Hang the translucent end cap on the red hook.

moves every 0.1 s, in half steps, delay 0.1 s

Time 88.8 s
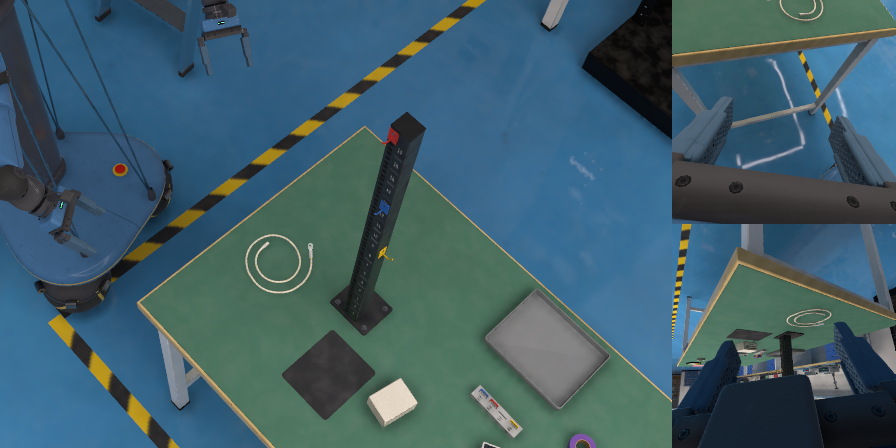C561 R408970491569571491506507600094e341939571 L476970609526563427406499466094e381939656

hold
B502501501
B506503503
B512506505
B518509508
B524512511
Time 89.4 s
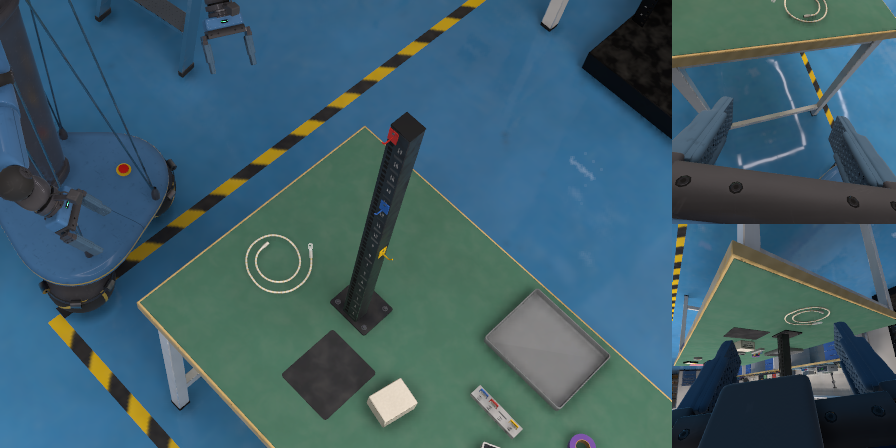C561 R415970492570571492504507600094e347939571 L481969611528563427407500464094e386939657

B529514513
B532516515
B535518516
B538520517
B539520518
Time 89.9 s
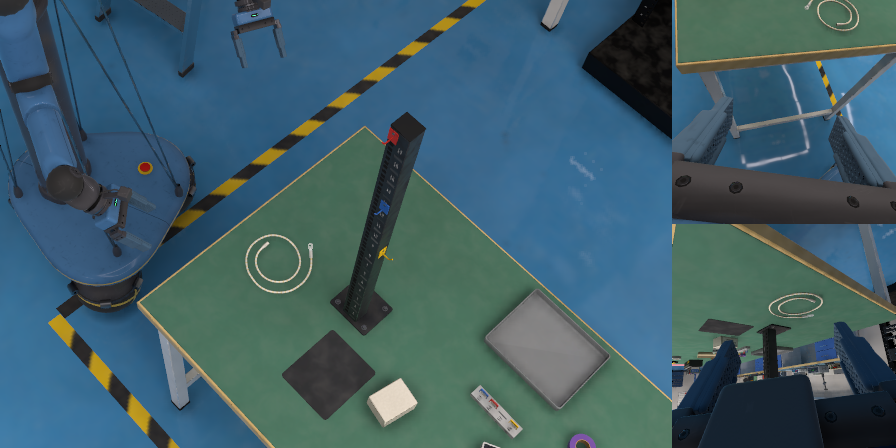C561 R443970496570571496498507600094e371939571 L502970619532563429409499459094e404939659

B539520519
B539520518
B537519517
B534518516
B531516515
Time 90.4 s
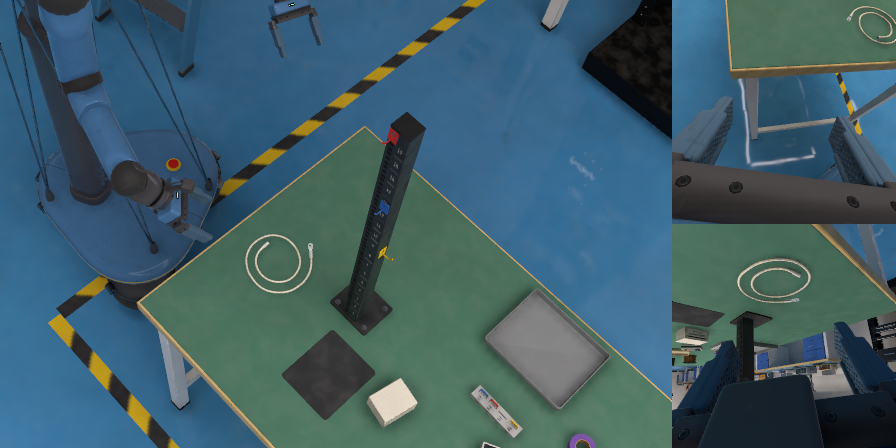C561 R478970505570572501491507599094e397939574 L527970632537563431412499452094e424939664

B527514513
B522511510
B517508507
B511505505
B505503503
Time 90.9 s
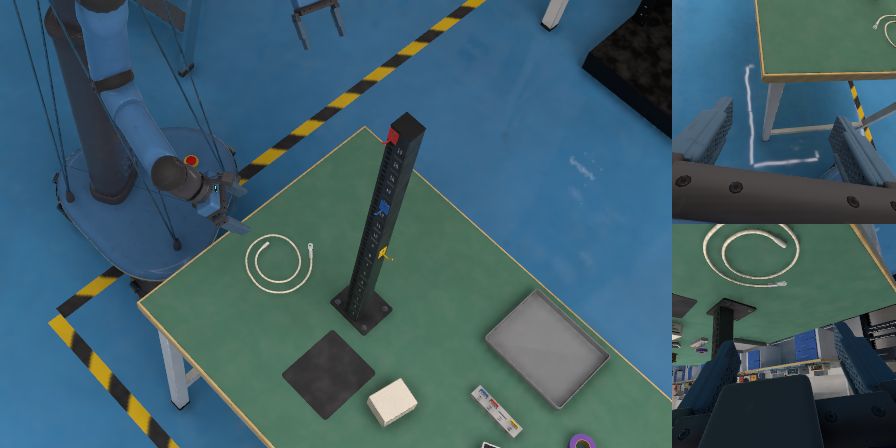C561 R492970509570572503488507599094e411939575 L538970637539563432414499450094e435939667

hold
hold
hold
hold
hold
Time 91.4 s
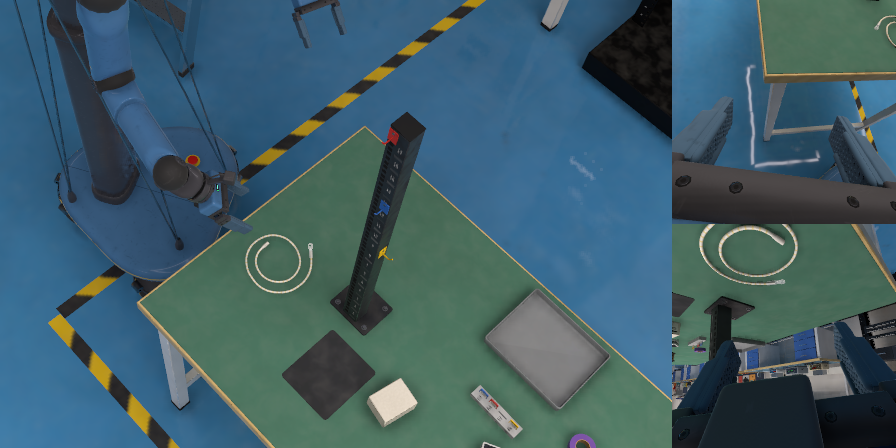C561 R491970509570571503488507599094e411939576 L537970637539563432414499450094e435939667

R513504502490494503460
R524508502479486508460
R543512502463474517460
R561518501449462523500
R571522502443454529500
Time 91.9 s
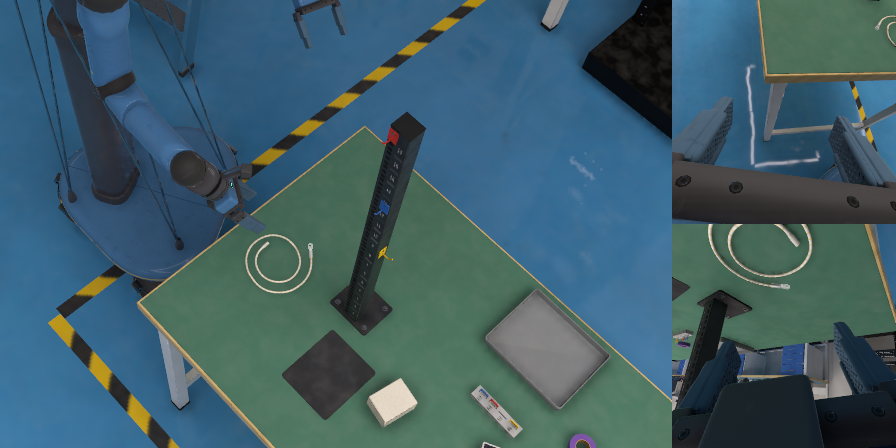C561 R503974509559581494462534586071e412939570 L537970637539563432414499450094e435939667

R575526502441450534460
R578528503446450539460
R576532504451450543472
R571536502455452545500
R567540503460454547500
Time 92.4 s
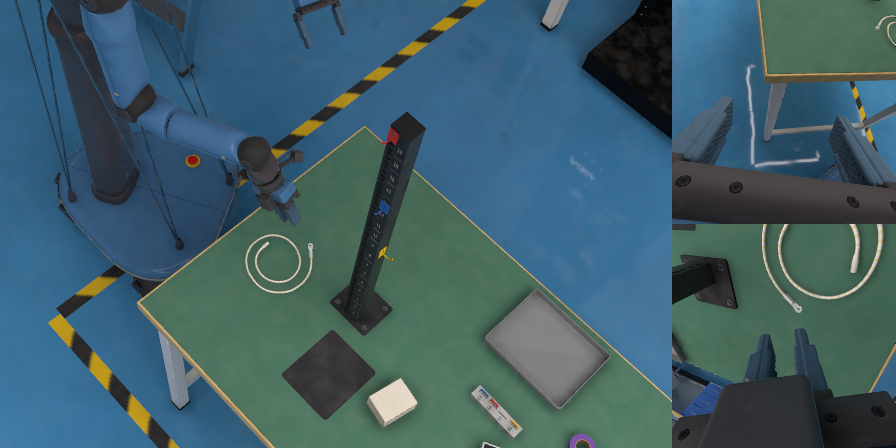C561 R524984510531591473415539536022e430939559 L537970637539563433414499450094e435939667

R559548502466456548500
R552554502471458549500
R536556502478462545500
R522552501485470537500
R510538501491480524500
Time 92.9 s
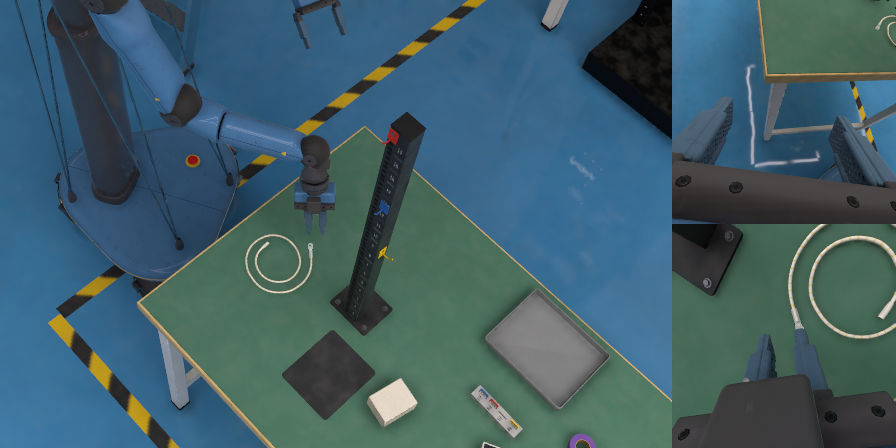C561 R535998510505591459400504497022e454931555 L538970637539563433414499450094e435939667

R504522500496488514500
R500510500499494505500
R500502500
hold
R498500501500500500500
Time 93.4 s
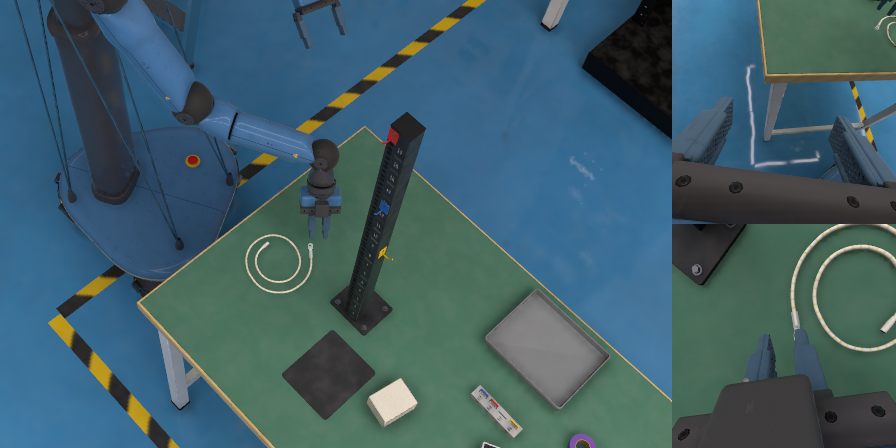C561 R535999510503591458400500493022e458930554 L537970637539563432414499450094e435939667

hold
R497504495
R495512487
R491524477
R488532472
R488532475
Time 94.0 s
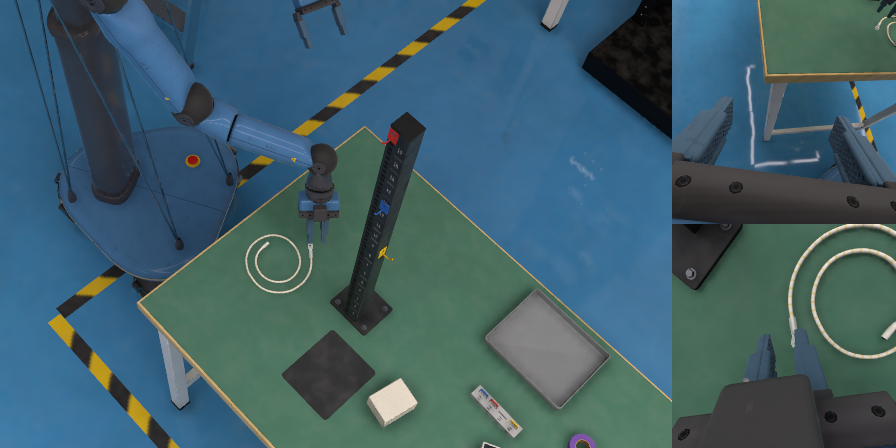C561 R534999507503591458400500493022e458929553 L537970637539563432414499450094e435939667

R491530480
R495528487
R498526492
R498520497
R498514501
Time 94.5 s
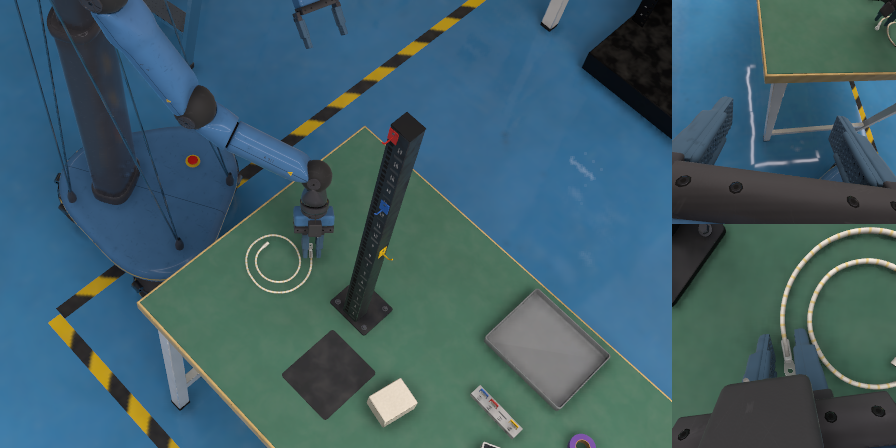C561 R532999503503591458400500493022e460928550 L537970637539563432414499450094e435939667

hold
R500502500
hold
R500502500500500500478
hold
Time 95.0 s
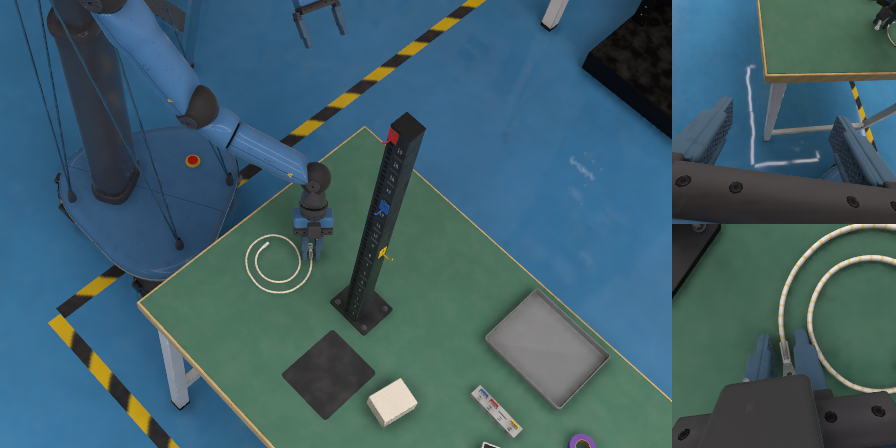C561 R532999503503590458400500493021e461928550 L537970637539563432414499450094e435939667

hold
hold
hold
hold
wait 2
R499490498
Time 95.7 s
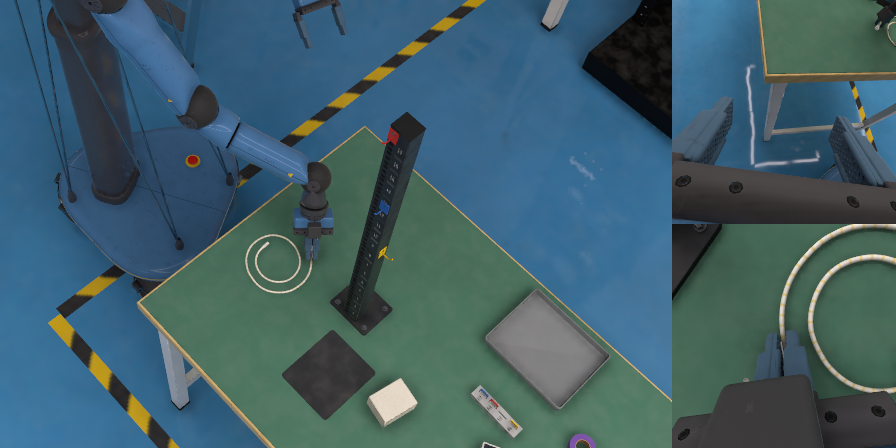C561 R532999503503590458400500493006e461928550 L537970637539563432414499450094e435939667

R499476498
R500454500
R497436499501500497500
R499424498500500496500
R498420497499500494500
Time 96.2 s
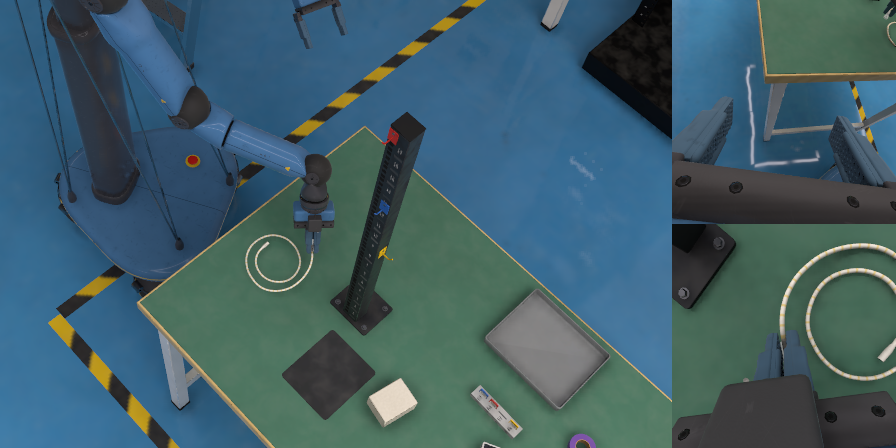C561 R532997503506590458400503493006e454931552 L537970637539563432414499450094e435939667

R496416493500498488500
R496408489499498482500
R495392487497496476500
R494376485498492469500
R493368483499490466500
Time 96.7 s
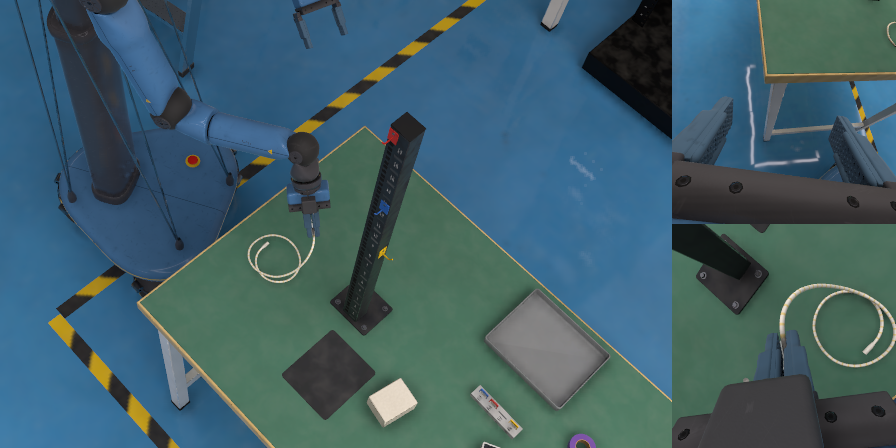C561 R530968500528586458404525488006e443935554 L537970637539563432414499450094e435939667

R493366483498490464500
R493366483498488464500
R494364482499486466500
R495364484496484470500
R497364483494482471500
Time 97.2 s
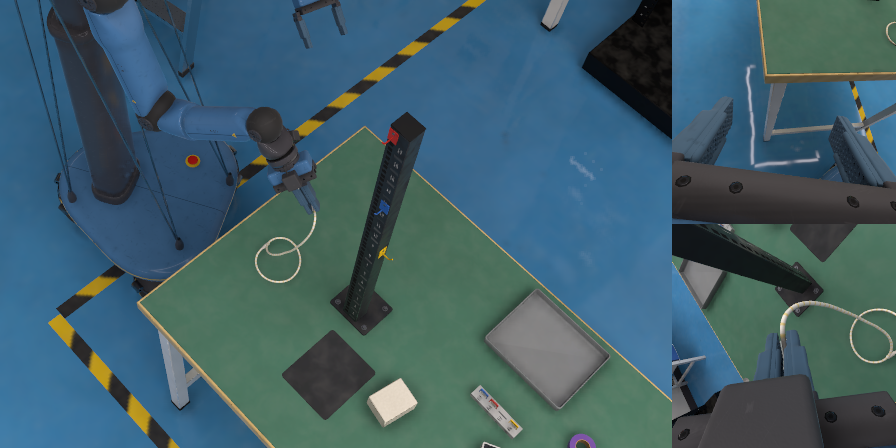C561 R528934496556574461417551477006e439936552 L537970637539563432414499450094e435939667

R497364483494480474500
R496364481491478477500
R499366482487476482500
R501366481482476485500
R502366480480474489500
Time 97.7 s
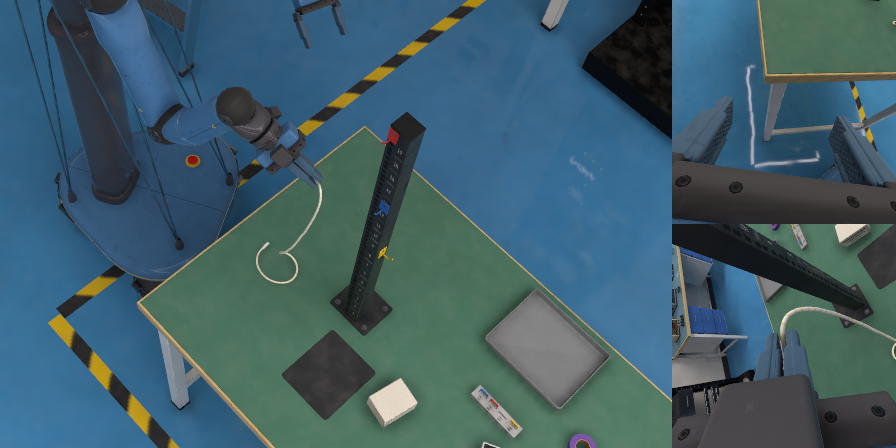C561 R527897491576556469436562455006e449930538 L537970637539563432414499450094e435939667

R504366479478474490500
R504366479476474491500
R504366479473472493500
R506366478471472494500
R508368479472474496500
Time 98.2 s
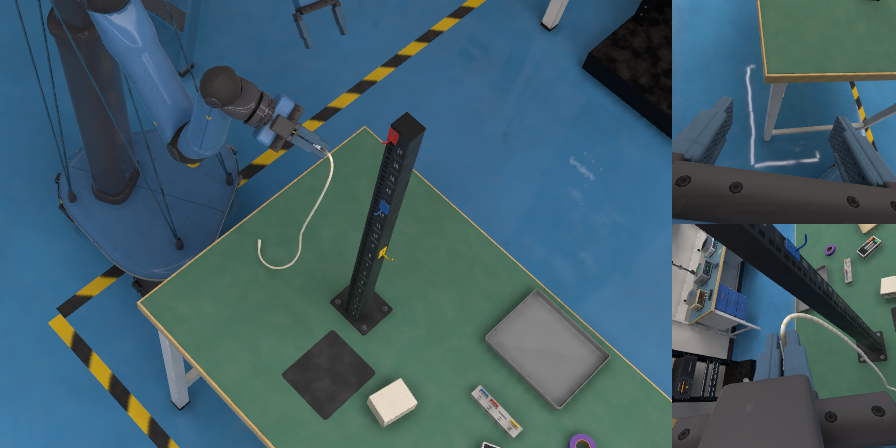C561 R529860485587544478456551426006e462911515 L537970637539563432414499450094e435939667

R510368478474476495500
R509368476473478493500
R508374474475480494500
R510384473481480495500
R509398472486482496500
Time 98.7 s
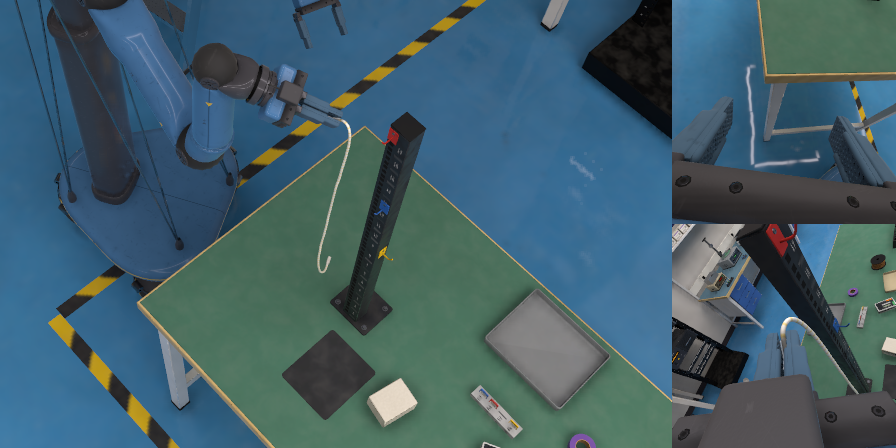C561 R532822478593536489477532408006e469882497 L537970637539563432414499450094e435939667

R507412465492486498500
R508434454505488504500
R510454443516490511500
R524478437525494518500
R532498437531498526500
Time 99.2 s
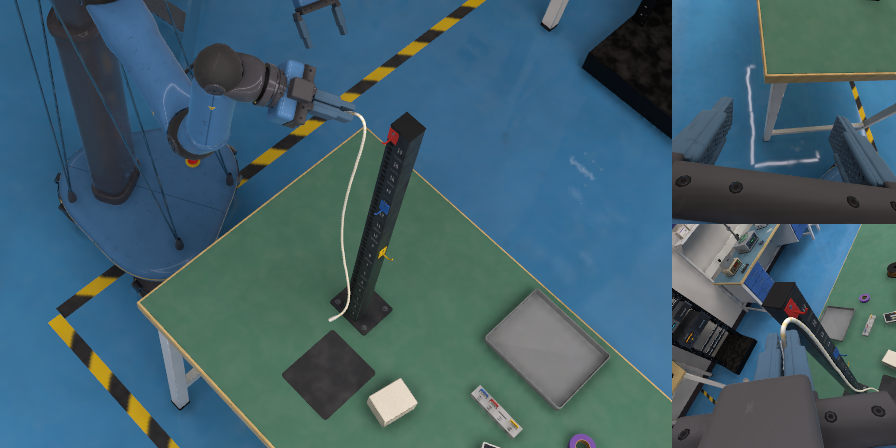C561 R536809463589546504483541411006e467857488 L537970637539563432414499450094e435939667

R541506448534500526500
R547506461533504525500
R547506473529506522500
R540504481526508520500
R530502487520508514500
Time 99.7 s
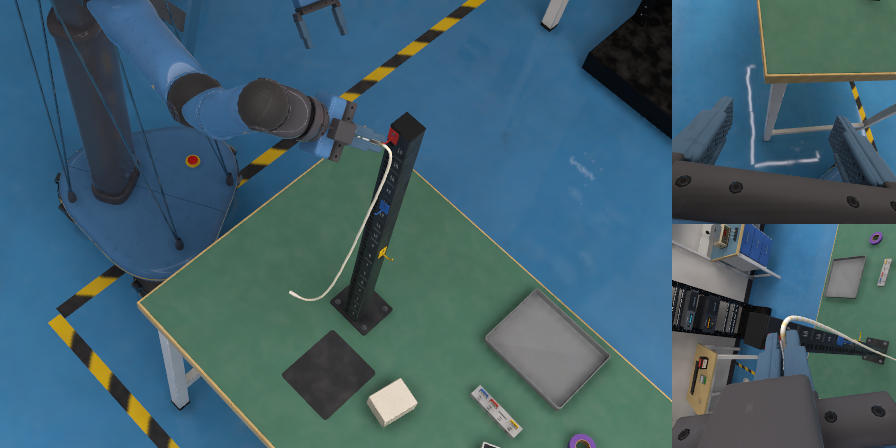C561 R548810454577561517469560426006e469831491 L537970637539563432414499450094e435939667

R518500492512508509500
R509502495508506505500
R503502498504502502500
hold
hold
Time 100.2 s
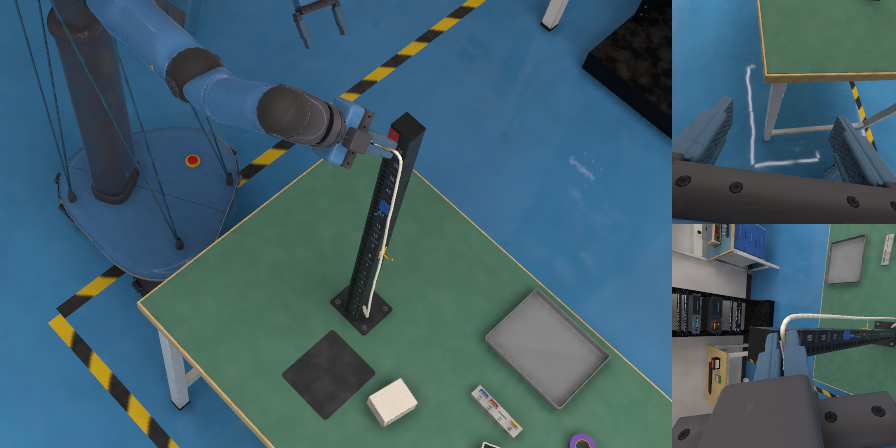C561 R550811453576563518465562430006e468823493 L537970637539563432414499450094e435939667

hold
hold
hold
R496498500495502496500
R490498503493504492500
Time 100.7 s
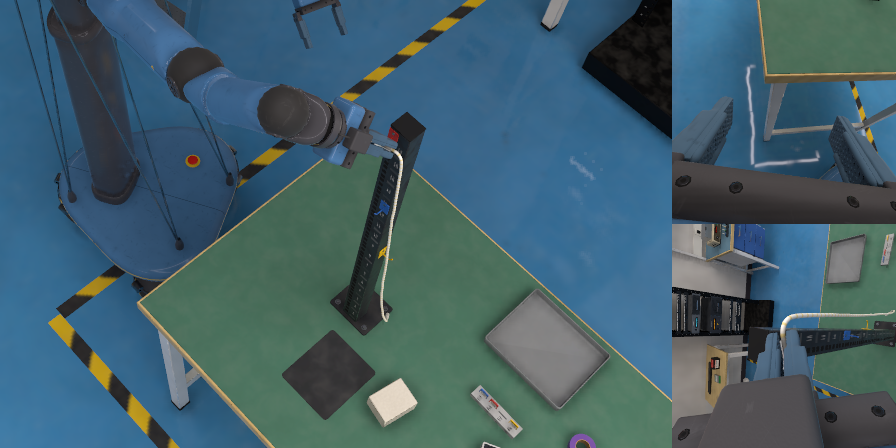C561 R549810453577562517465562429006e469826493 L537970637539563432414499450094e435939667

R488500507495510487500
R484500509496512486500
R487500510498510489500
R492498507498506492500
R496498505
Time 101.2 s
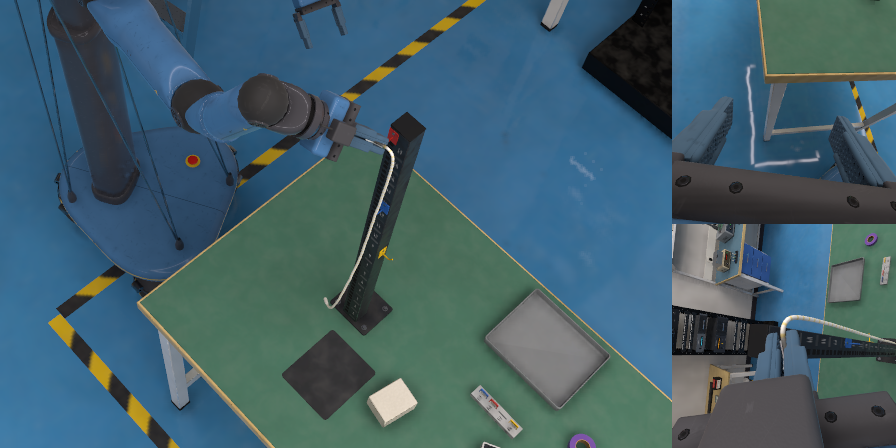C561 R546810455584554507466562430006e470843490 L537970637539563432414499450094e435939667

hold
hold
R500500500
hold
hold
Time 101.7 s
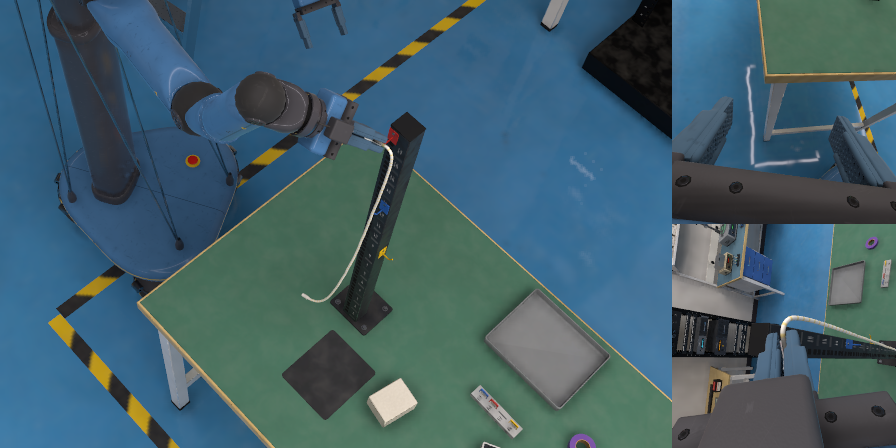C561 R546811455584554507466562430006e470843490 L537970637539563432414499450094e435939667

hold
hold
hold
hold
hold
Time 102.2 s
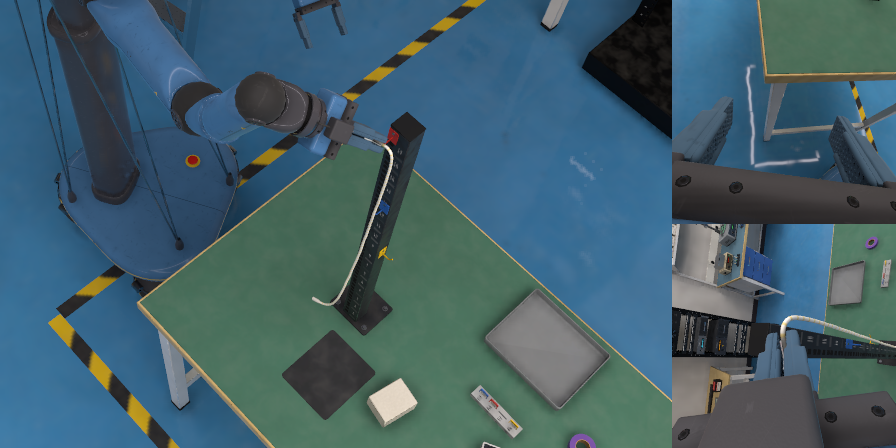C561 R546811455584554507466562430006e470843490 L537970637539563432414499450094e435939667

hold
hold
hold
hold
hold
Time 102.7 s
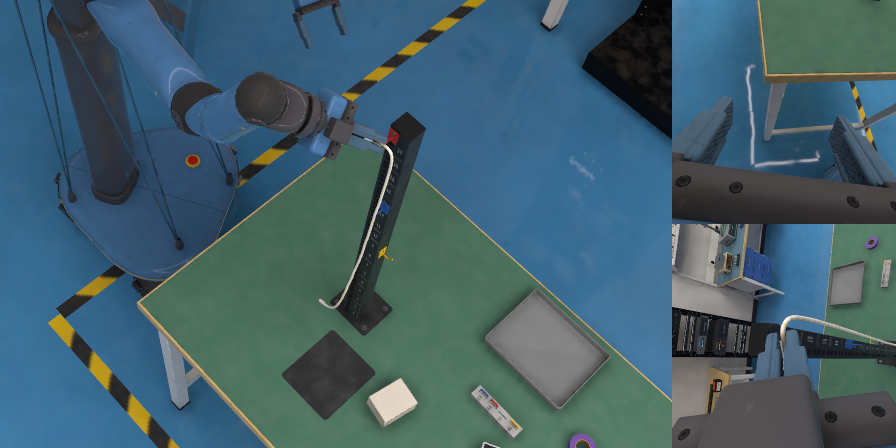C561 R546810455584554507466562430006e470843490 L537970637539563432414499450094e435939667

hold
hold
hold
hold
hold
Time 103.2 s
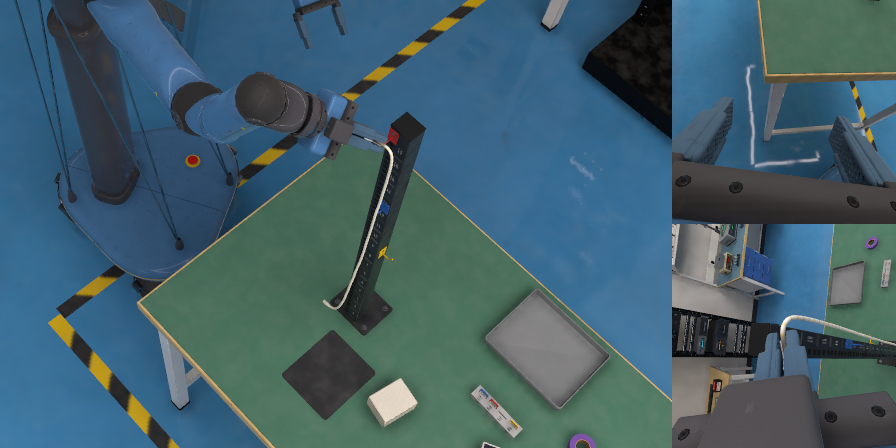C561 R546811455584554507466562430006e470843490 L537970637539563432414499450094e435939667

hold
hold
hold
hold
hold
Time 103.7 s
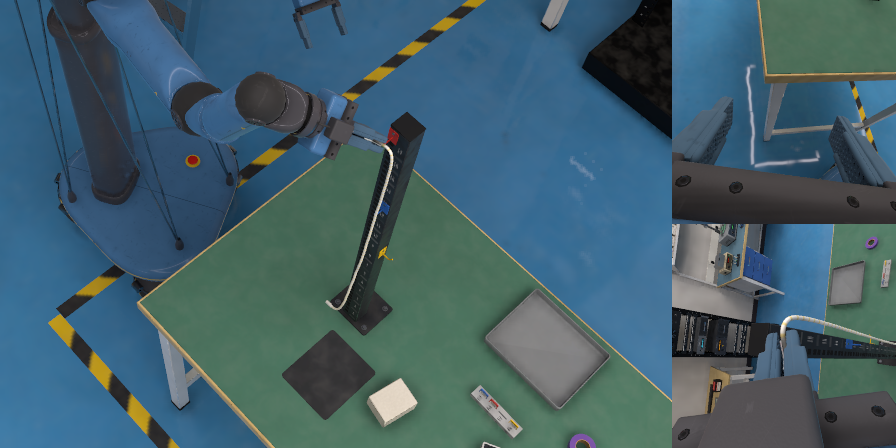C561 R546811455584554507466562430006e470843490 L537970637539563432414499450094e435939667

hold
hold
hold
hold
hold
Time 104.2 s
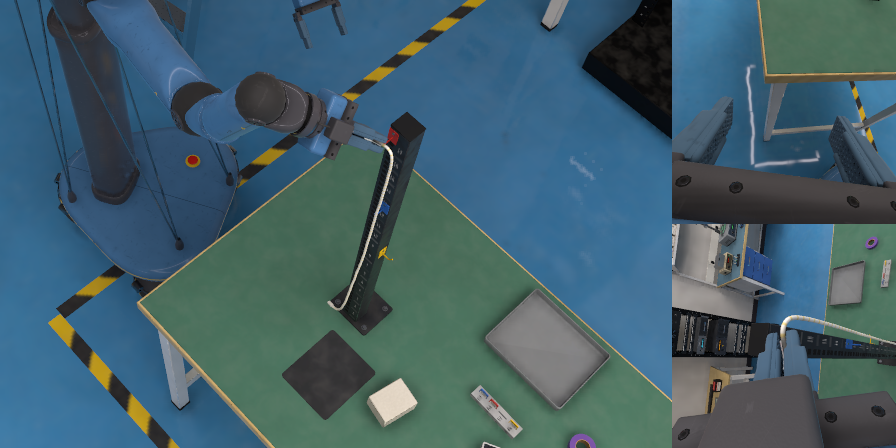C561 R546811455584554507466562430006e470843490 L537970637539563432414499450094e435939667

hold
hold
hold
hold
hold
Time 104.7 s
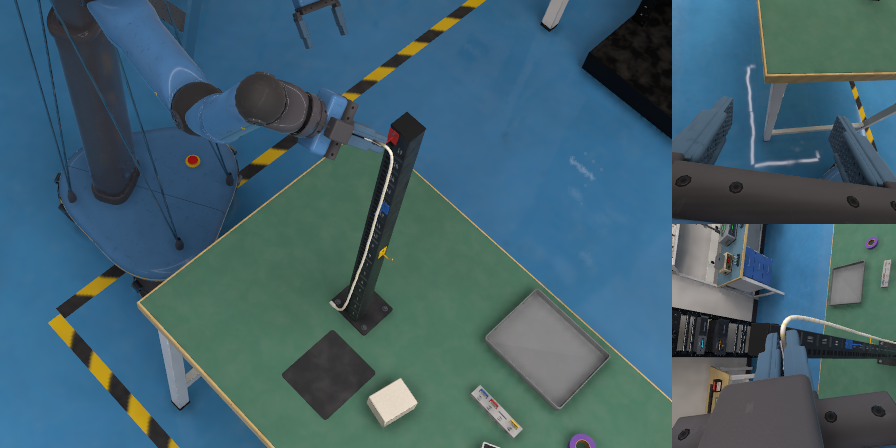C561 R546811455584554507466562430006e470843490 L537970637539563432414499450094e435939667

hold
hold
hold
hold
hold
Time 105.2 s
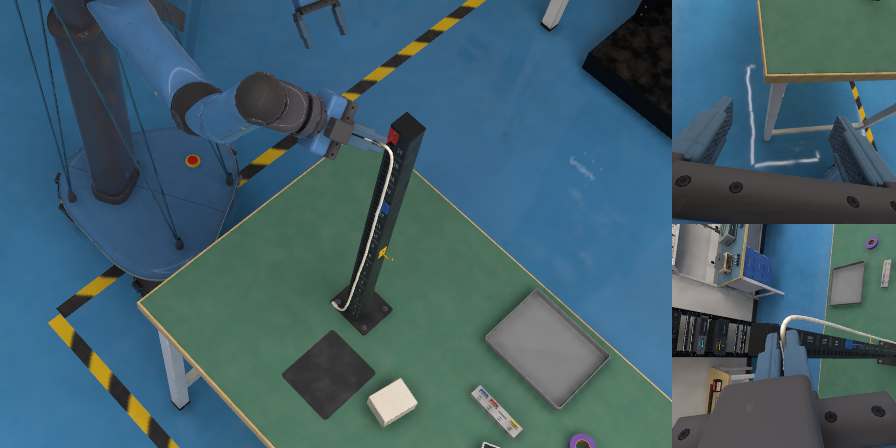C561 R546811455584554507466562430006e470843490 L537970637539563432414499450094e435939667

hold
hold
hold
hold
hold
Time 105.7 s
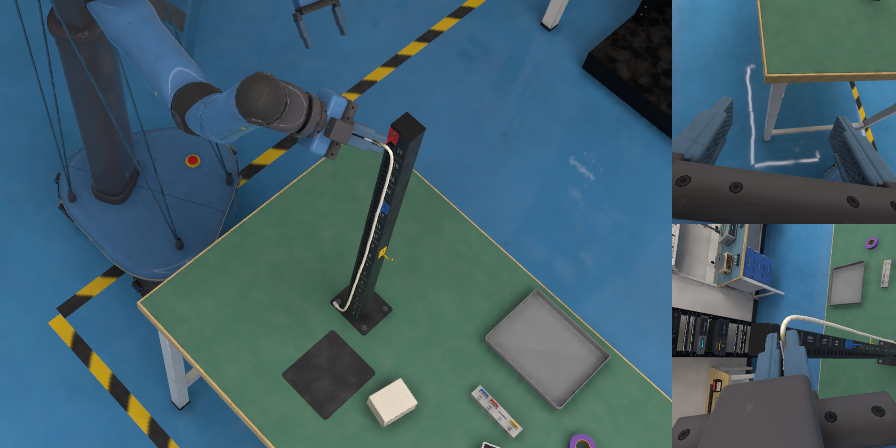C561 R546811455584554507466562430006e470843490 L537970637539563432414499450094e435939667

hold
hold
hold
hold
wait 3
R503500501501500502500
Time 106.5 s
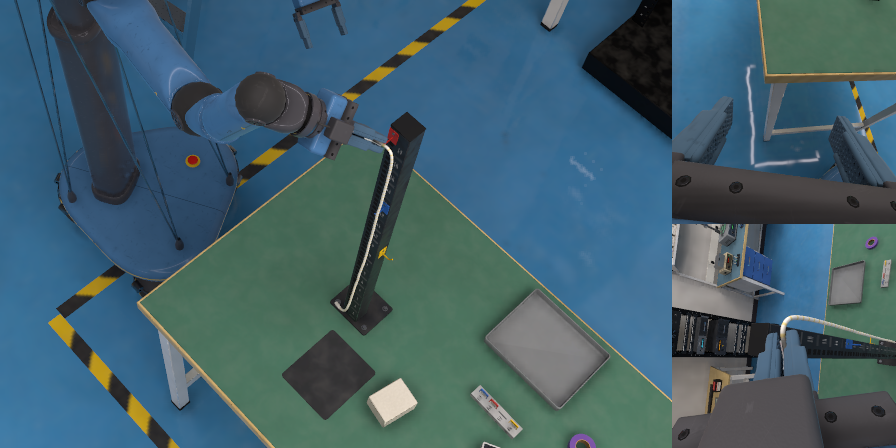C561 R546811455584554507466562430006e470843490 L537970637539563432414499450094e435939667

R507502500502498503500
R514506501501494509500
R519508501501490513500
R522508501502488515500
R523510503502490515500
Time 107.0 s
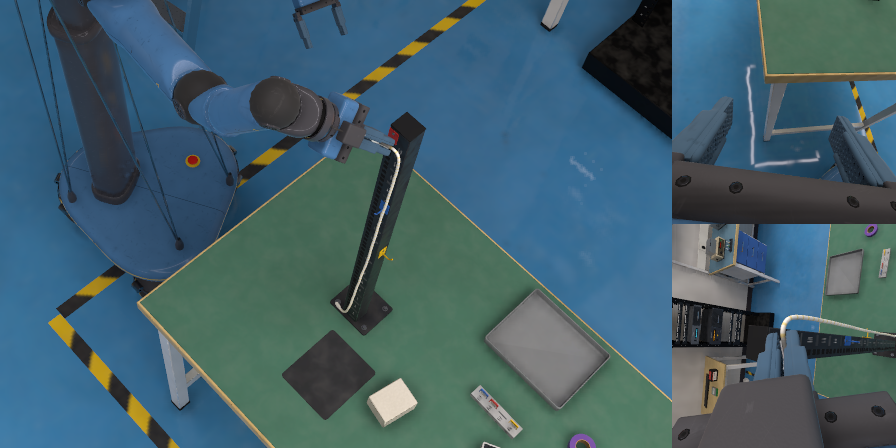C561 R550812455578561514465560428006e471833492 L537970637539563432414499450094e435939667

R519512505500492512500
R512510505500496507500
R506508503500498504500
R503506501
R500504500
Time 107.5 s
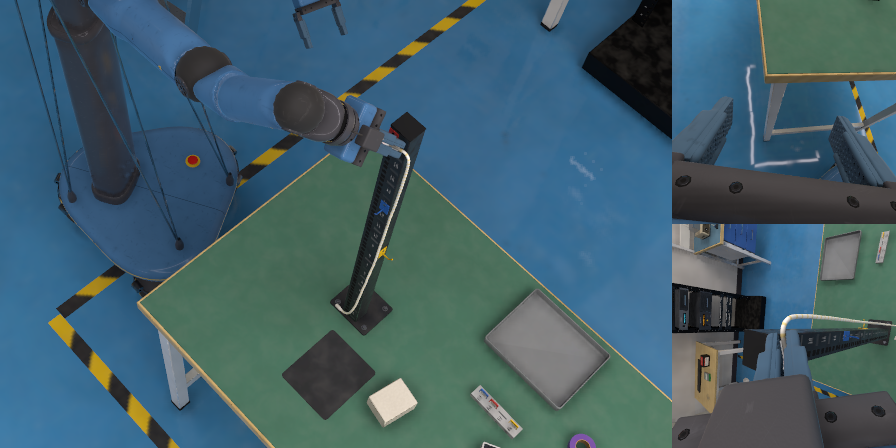C561 R554815456572567518464558427006e472825495 L537970637539563432414499450094e435939667

hold
hold
hold
hold
hold
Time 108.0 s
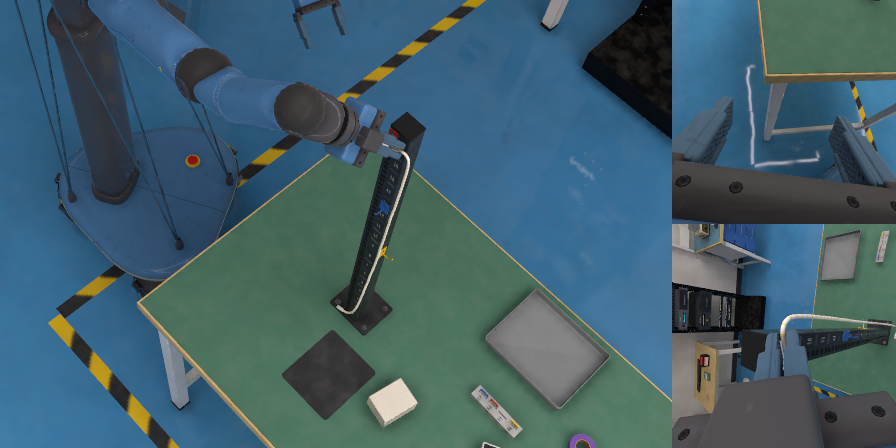C561 R554816456572567518464558427006e472826495 L537970637539563432414499450094e435939667

R498498501
hold
hold
hold
hold
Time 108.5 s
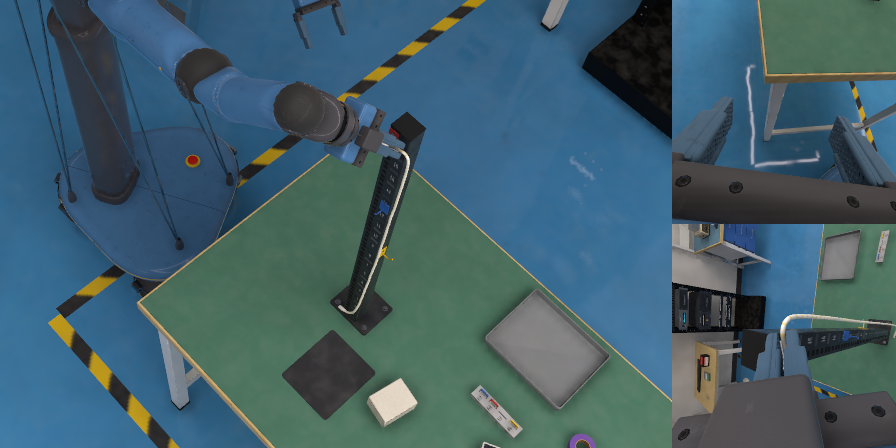C561 R554815456572567518464558427006e472826495 L537970637539563432414499450094e435939667

hold
R501500502
R502504503
R503508505499500498500
R503508505
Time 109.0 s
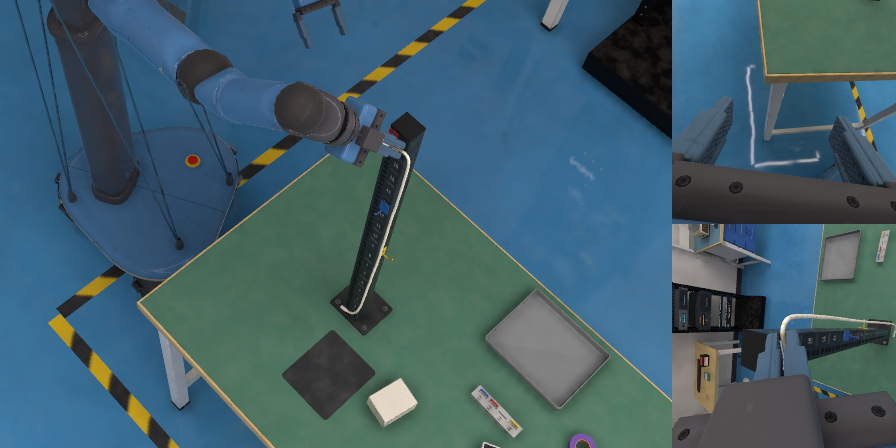C561 R554816457573566517464558427006e473828495 L537970637539563432414499450094e435939667

R505508504
R505508504
R502506503502500499500
R500506504504500495500
R499504503510500489500
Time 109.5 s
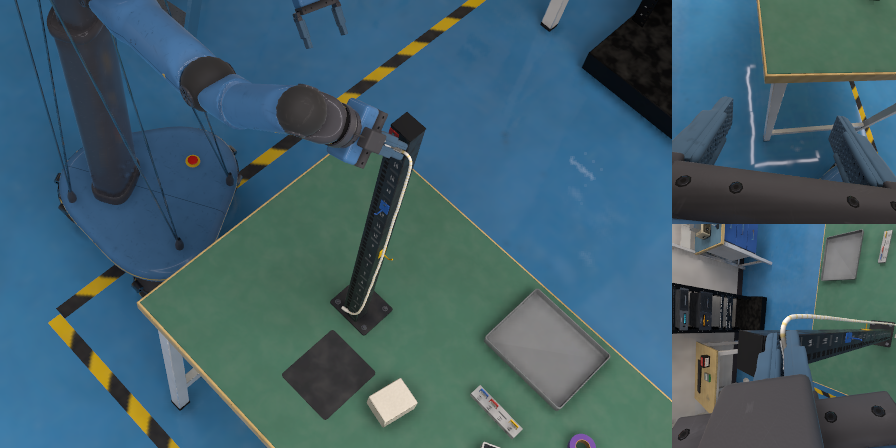C561 R555819458575564519466561428006e474833494 L537970637539563432414499450094e435939667

R500500500515500486500
R500498500518500483500
R499500503518500483500
R499500503518500483500
R501500502518500483500
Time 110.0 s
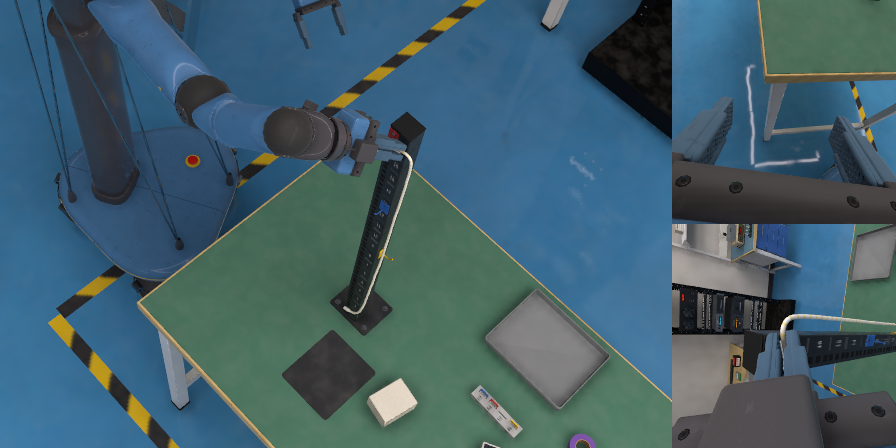C561 R555819458583549527475575439006e471842491 L537970637539563432414499450094e435939667

R501498502517500481500
R501498502517500481500
R498500501518500483500
R499500503518500483500
R501500502518500483500
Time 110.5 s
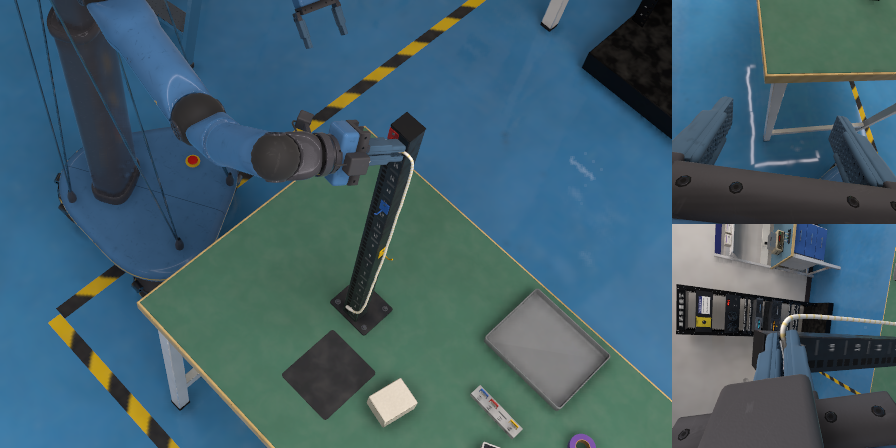C561 R556819458590528534491588454006e469853489 L537970637539563432414499450094e435939667

R501498502518500483500
R501498502516500484500
R499498503512498486500
R499498503508500490500
R501500502504500495500
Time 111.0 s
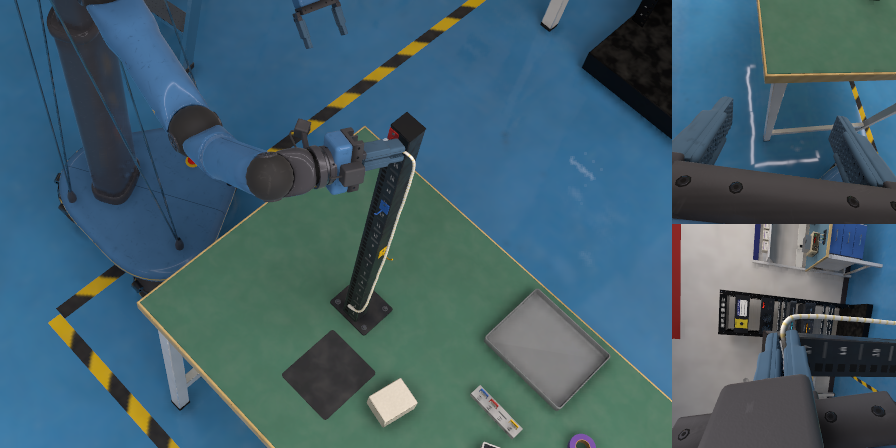C561 R556819458592513537501593464006e467861489 L537970637539563432414499450094e435939667

hold
hold
hold
hold
R500498500
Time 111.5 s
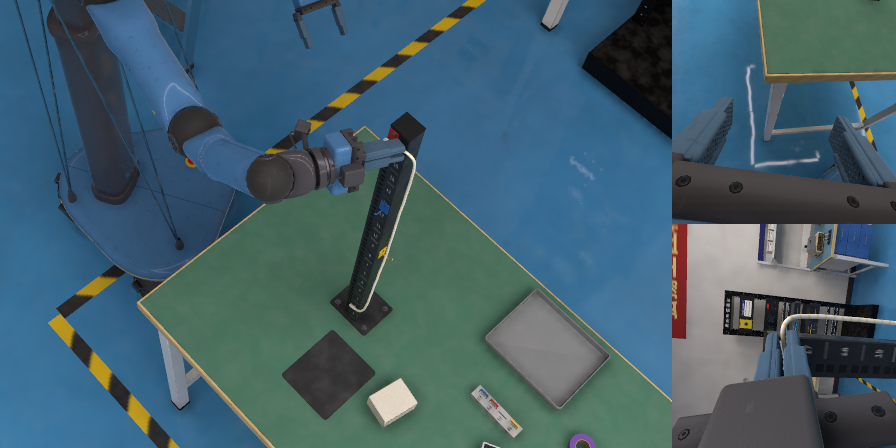C561 R556819459592512537502593465006e467862489 L537970637539563432414499450094e435939667

hold
hold
hold
hold
hold
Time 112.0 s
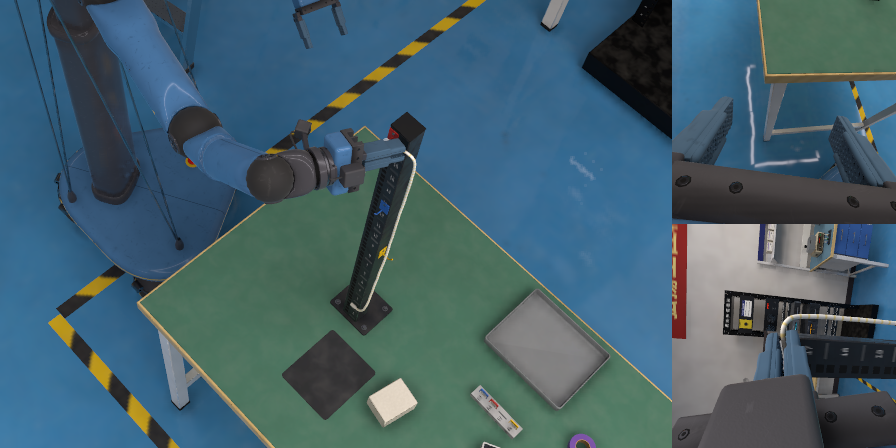C561 R556819459592512537502593465006e467861489 L537970637539563432414499450094e435939667

hold
hold
R498500501500500500518
hold
hold
hold
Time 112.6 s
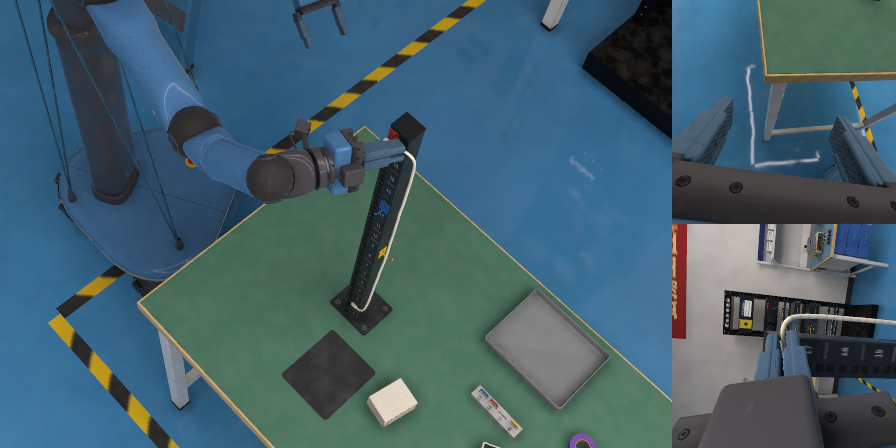C561 R556819459592512537502593465019e467862489 L537970637539563432414499450094e435939667

hold
hold
R500500500500500500509
R499506494
R494510490
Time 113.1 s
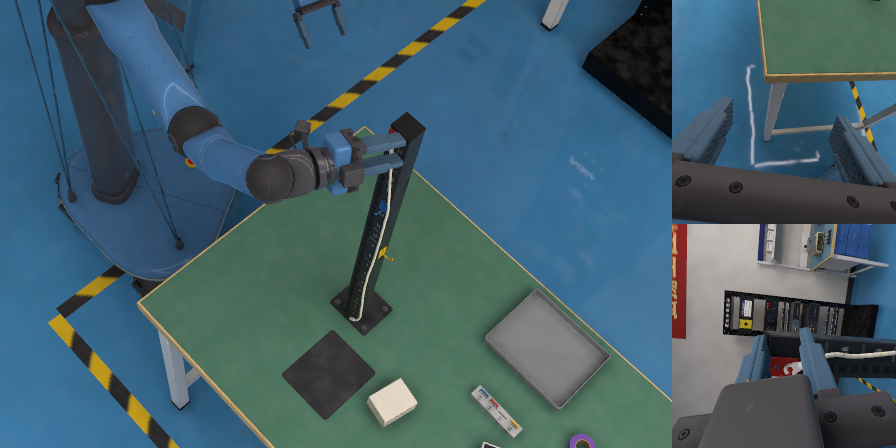C561 R556820458592512537502593465033e467862489 L537970637539563432414499450094e435939667

R485510486
R474508483
R459504478
R447500473
R441496467
